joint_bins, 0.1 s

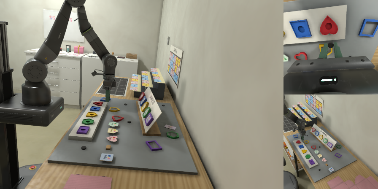R joints -21 34 108 0 38 21, 441 76 71, 1 0 -100, 1 100 0, 19. Torso joints 442. Base. Camera 597 -1148 487, 3 96 -29, 99 0 10

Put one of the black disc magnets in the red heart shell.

125 124 137 128 123 131 34 128 128 128 128
